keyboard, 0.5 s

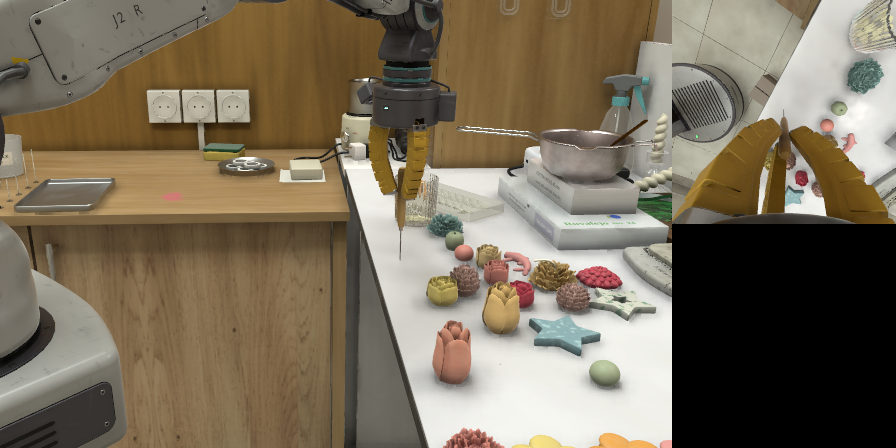R 94 251 852, 0 100 0, 66 -1 75, 13. Camera 360, 0 33 94, 100 -1 0

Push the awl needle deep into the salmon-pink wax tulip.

> x10
